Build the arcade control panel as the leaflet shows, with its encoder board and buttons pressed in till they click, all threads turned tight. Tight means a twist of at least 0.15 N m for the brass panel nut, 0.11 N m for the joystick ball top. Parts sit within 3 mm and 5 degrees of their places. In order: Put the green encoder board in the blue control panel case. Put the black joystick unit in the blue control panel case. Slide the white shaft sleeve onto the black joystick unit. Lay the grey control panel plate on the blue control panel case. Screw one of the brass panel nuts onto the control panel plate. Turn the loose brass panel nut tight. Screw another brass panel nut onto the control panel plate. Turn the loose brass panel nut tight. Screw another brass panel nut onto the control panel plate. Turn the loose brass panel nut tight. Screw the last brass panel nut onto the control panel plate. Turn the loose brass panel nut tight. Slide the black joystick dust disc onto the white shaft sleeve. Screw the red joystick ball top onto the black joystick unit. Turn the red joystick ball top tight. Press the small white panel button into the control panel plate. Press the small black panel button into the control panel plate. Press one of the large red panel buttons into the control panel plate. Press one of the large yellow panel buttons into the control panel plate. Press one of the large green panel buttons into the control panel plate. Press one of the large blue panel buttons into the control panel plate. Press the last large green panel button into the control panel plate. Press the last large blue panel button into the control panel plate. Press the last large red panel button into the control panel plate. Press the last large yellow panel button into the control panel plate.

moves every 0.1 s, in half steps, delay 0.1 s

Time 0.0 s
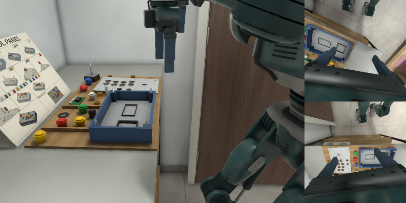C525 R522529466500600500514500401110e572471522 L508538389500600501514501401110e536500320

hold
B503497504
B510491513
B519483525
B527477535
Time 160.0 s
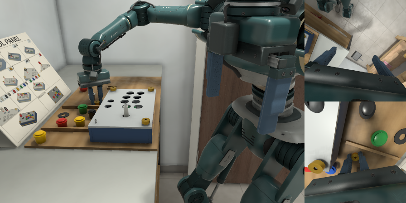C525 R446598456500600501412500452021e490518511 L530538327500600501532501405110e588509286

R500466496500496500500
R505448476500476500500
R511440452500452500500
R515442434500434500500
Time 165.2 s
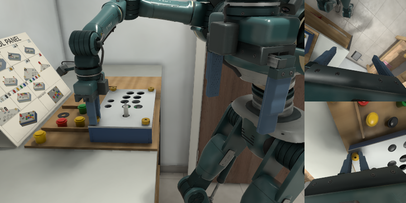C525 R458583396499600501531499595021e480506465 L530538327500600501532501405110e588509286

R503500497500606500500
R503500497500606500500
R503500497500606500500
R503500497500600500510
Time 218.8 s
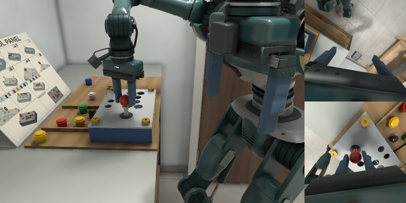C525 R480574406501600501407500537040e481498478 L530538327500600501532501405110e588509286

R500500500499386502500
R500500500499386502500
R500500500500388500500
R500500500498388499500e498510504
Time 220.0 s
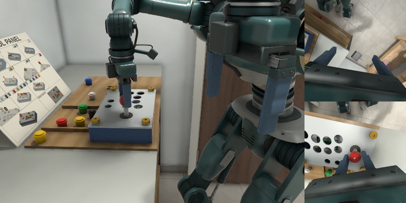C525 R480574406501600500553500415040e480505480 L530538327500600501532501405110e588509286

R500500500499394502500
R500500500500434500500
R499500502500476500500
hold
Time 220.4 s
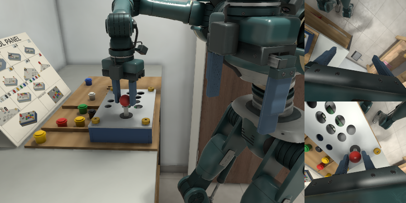C525 R480574406500600500592500460040e480506480 L530538327500600501532501405110e588509286

hold
R501502498500500500487
hold
R500500500
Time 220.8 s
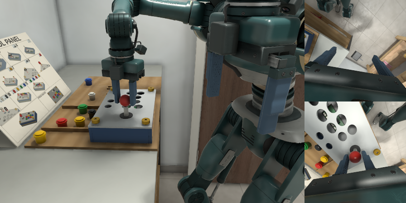C525 R480574406500600500592500461040e480507480 L530538327500600501532501405110e588509286

hold
hold
hold
hold
hold
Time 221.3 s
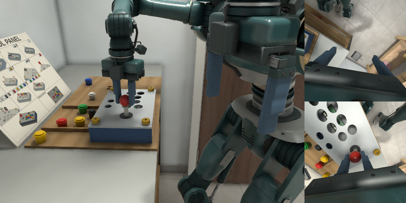C525 R480574406500600500592500461033e480506480 L530538327500600501532501405110e588509286

R500500500500508500500
R500500500500548500494
R500500500500588500500e502490496
R500500500500608500500
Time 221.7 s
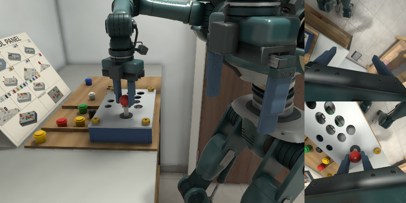C525 R480574406500600500580500440033e480506480 L530538327500600501532501405110e588509286

R500500500500612500500
R500500500501612498500e502488496
R500500500501612498500
R500500500503612499500
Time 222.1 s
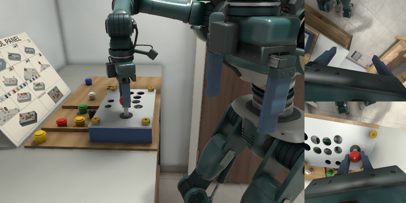C525 R479574406500600500510500401033e480503480 L530538327500600501532501405110e588509286

R500500500502612501500
R500500500502614501500
R500502500500614500500e503486497
R500502500501612498500
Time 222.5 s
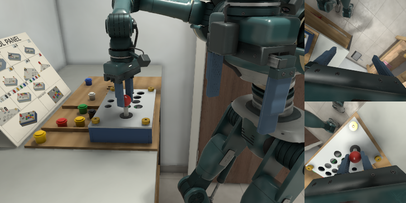C525 R479574406500600500433500426033e481501479 L530538327500600501532501405110e588509286

R502502501501612498500
R502502501501612498500
R503502499501612498500e503484493
R503502499501614498500
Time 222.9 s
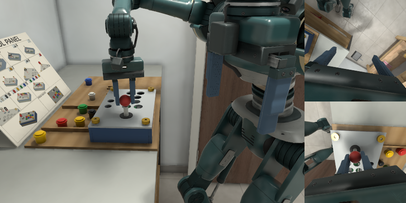C525 R479574406500600500400500500033e482498479 L530538327500600501532501405110e588509286

R503502499501614498500
R501502498501612498500
R501502498499612497500
R501502498498612499500
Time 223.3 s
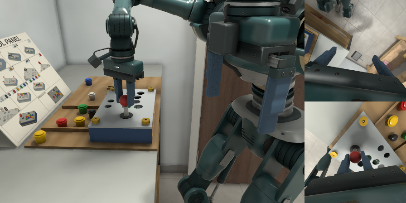C525 R479574406500600501433499574033e482496477 L530538327500600501532501405110e588509286

R501502498498612499500e505482494
R501502498499612497500
R501502498498614499500
R501502498500612500500
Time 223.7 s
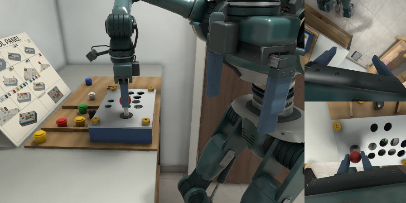C525 R480574406500600501510499600033e483492476 L530538327500600501532501405110e588509286

R501502498500612500500
R501502498500612500500e509478491
R501502498500604500510
R501502498500566500507
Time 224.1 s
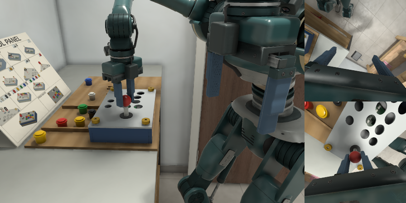C525 R480574406500600500580500560033e485487474 L530538327500600501532501405110e588509286

R500502500500526500500
hold
R500498500500492500500
R500498500500452500500
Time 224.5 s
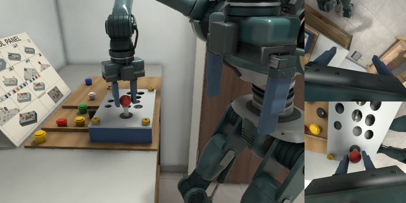C525 R480574406500600500590500543040e485487474 L530538327500600501532501405110e588509286

R500500500500410500500
R500502500500392500500
R498500499498388499500e494516508
R498500499498388499500
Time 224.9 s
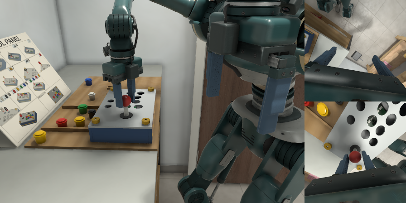C525 R480574406501600500546499589040e484491476 L530538327500600501532501405110e588509286

R500500500499388502500
R502500501499388502500
R500500500500386500500
R500500500500386500500e496514505
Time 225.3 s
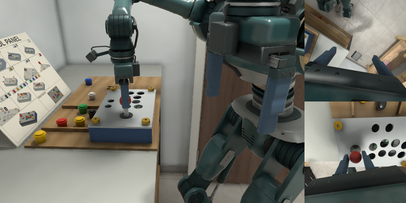C525 R480574406500600500465500594040e482495477 L530538327500600501532501405110e588509286

R497500501498388499500
R500500500498388499500
R500500500500388500500e497510505
R500500500500388500500
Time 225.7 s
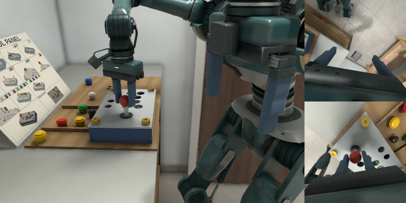C525 R480574406501600500407500537040e481498478 L530538327500600501532501405110e588509286

R500500500498388499500
R500500500498388499500e497510505
R500500500499388502500
R500500500499386502500
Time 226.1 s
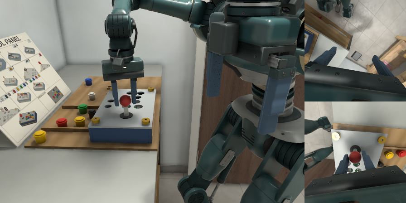C525 R480574406501600500410501456040e481501479 L530538327500600501532501405110e588509286

R500500500500386500500
R500500500500388500500e499506502
R500502500500388500500
R500500500498388499500
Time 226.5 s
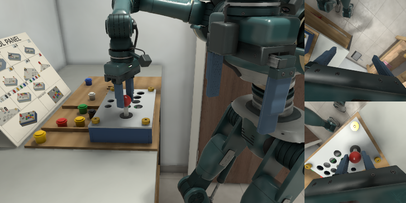C525 R480574406500600500473500404040e480503479 L530538327500600501532501405110e588509286

R500500500498388499500
R499500502500388500500e499506502
R500500500500388500500
R501498498500388500500
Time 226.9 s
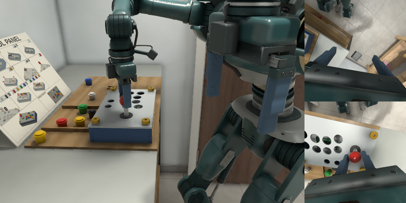C525 R480574406500600500553500415040e480505480 L530538327500600501532501405110e588509286

R500500500500394500500e498508499
R499502502500434500500
R500500500500476500500
hold
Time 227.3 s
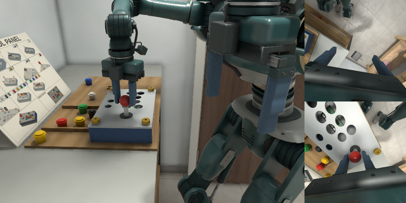C525 R480574406501600500592500461040e480507480 L530538327500600501532501405110e588509286

hold
R500500500500502500487
hold
hold
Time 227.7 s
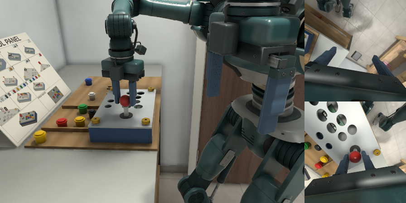C525 R480574406501600501592500461033e480507480 L530538327500600501532501405110e588509286

hold
R500500500500506500500
R500500500500542500500
R500500500500582500500
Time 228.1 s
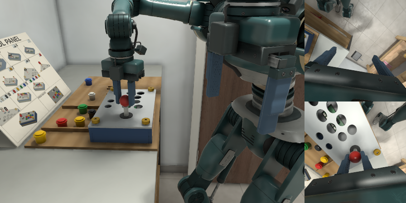C525 R480574406501600501590500456032e480506480 L530538327500600501532501405110e588509286

R500500500500602500500e502490501
R500500500502604501500
R500500500502604501500
R500500500502604501500
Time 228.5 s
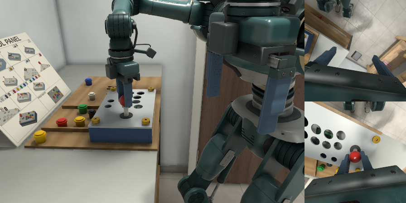C525 R480574406500600500537500407032e480505480 L530538327500600501532501405110e588509286

R500500500500604500500e503486499
R500500500500606500500
R500500500502606501500
R500500500503604499500
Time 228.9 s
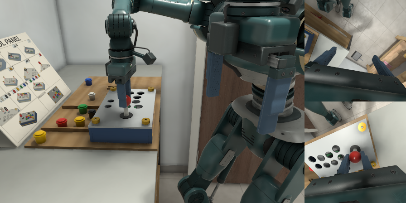C525 R479574406500600500461500408032e481502479 L530538327500600501532501405110e588509286

R502500501501604498500
R502500501500604500500e503486497
R502500501500604500500
R503500499501604498500
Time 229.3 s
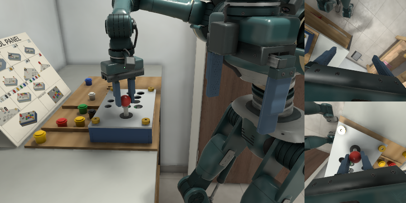C525 R479574406500600500408500462032e481500479 L530538327500600501532501405110e588509286

R503500499501606498500
R503500499501606498500e503486495
R503500499501604498500
R503500499501604498500
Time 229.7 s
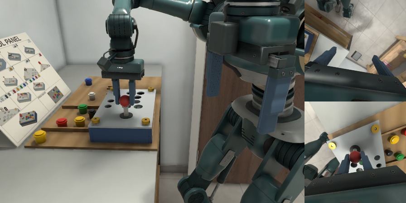C525 R479574406499600501407499538032e482497478 L530538327500600501532501405110e588509286

R501500498499604497500
R501500498499606497500e505484498
R501500498498604499500
R501500498500604500500
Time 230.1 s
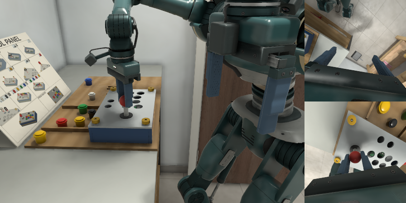C525 R480574406500600501461499592032e483494477 L530538327500600501532501405110e588509286

R501500498500604500500
R501500498500604500500
R501500498500606500500
R501500498500604500500e508478493
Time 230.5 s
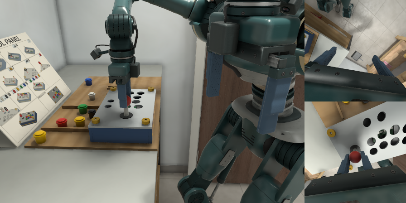C525 R480574406500600501536499593032e484491476 L530538327500600501532501405110e588509286

R501500498500604500500
R500500500500598500510
R500500500500562500508
hold
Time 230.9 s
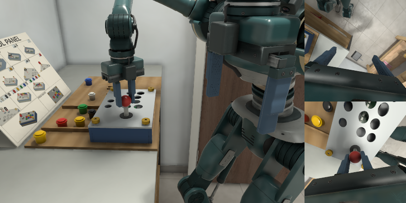C525 R480574406500600500589500546040e485487474 L530538327500600501532501405110e588509286

hold
R500500500500492500500
R500500500498454499500
R500500500498412499500
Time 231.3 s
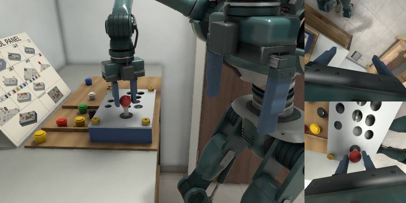C525 R480574406500600500588500548040e485488475 L530538327500600501532501405110e588509286

R499500502500392500500
R500500500500388500500e493516506
R500500500500386500500
R500500500498386499500
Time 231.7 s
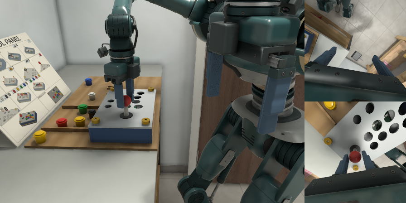C525 R480574406501600500528499596040e483492476 L530538327500600501532501405110e588509286

R500500500498388499500
R498500499497388501500e497510505
R500500500499386502500
R500500500500388500500
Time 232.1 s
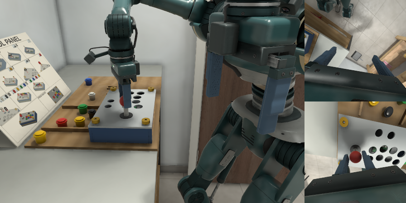C525 R480574406501600500447500585040e482496477 L530538327500600501532501405110e588509286

R500500500500388500500
R499500502498388499500
R499500502498388499500e497510505
R500500500498388499500
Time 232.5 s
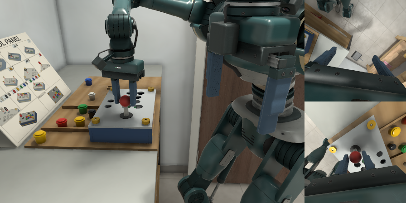C525 R480574406501600501402501518040e481499479 L530538327500600501532501405110e588509286

R501500498500386500500
R500500500500386500500
R500500500498388499500e498508504
R500500500498388499500
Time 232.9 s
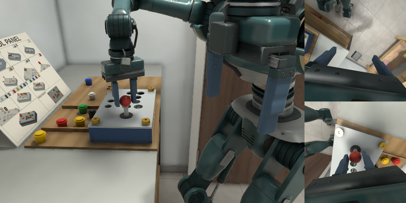C525 R480574406501600501421501438040e481502479 L530538327500600501532501405110e588509286

R500500500500388500500
R500502500500388500500
R500500500497388501500e500504504
R499500502498388499500
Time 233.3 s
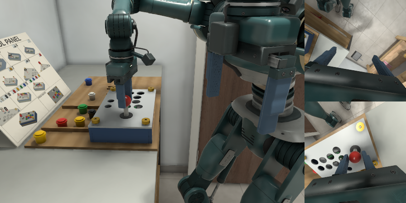C525 R480574406500600501493501400040e480504480 L530538327500600501532501405110e588509286

R500500500500388500500
R500500500500386500500
R500500500500386500500e499506502
R500500500500396500500
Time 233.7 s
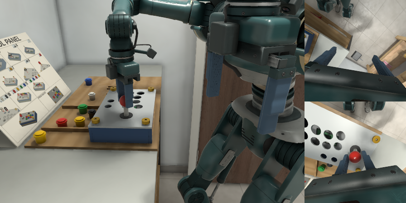C525 R480574406500600500570500428040e480506480 L530538327500600501532501405110e588509286

R500500500500434500500
hold
hold
R501500498500500500500
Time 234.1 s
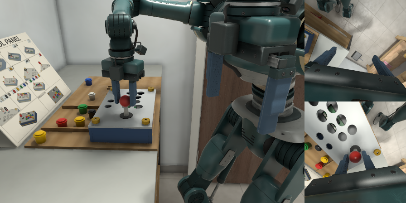C525 R480574406500600501592500461040e480507480 L530538327500600501532501405110e588509286

hold
R500500500500500500486
hold
hold
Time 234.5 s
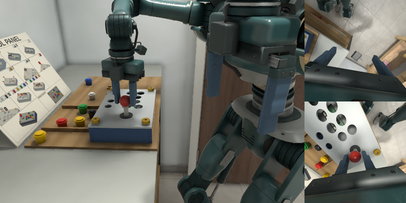C525 R480574406500600501592500461034e480507480 L530538327500600501532501405110e588509286

hold
R500500500500508500500
R500500500500542500500
R500500500500580500500
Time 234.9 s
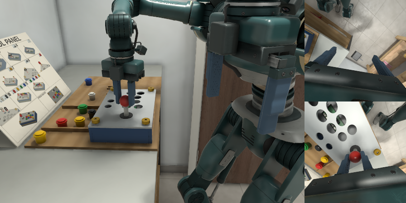C525 R480574406500600501589500455032e480506480 L530538327500600501532501405110e588509286

R500500500500600500500e502488501
R500500500500602500500
R500500500500602500500
R500500500500604500500
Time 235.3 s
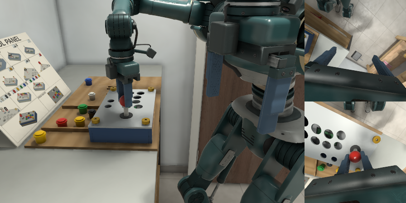C525 R479574406500600500537500407032e480505480 L530538327500600501532501405110e588509286

R501500498502604501500
R501500498502602501500e503484495
R500502500500602500500
R500502500500604500500
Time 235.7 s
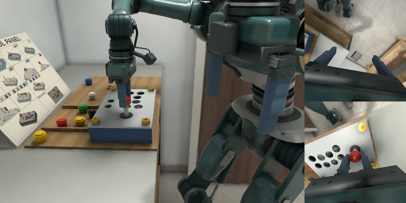C525 R479574406500600501463501407032e481502479 L530538327500600501532501405110e588509286

R500502500500604500500
R500502500500602500500
R500502500500602500500
R500502500501604498500e503486495
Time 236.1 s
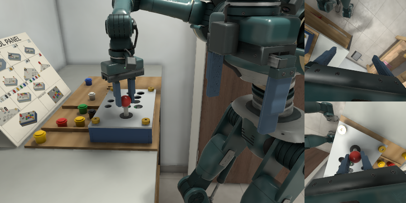C525 R479574406500600500409500459032e481501479 L530538327500600501532501405110e588509286

R501502498501604498500
R503502499503604499500
R503502499500604500500
R502502501500602500500
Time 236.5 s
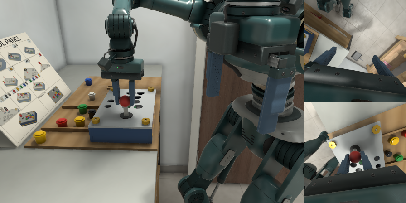C525 R479574406500600501406499535032e482498478 L530538327500600501532501405110e588509286

R500502500501602498500
R501502498501604498500e504484495
R501502498501604498500
R501502498498598499500
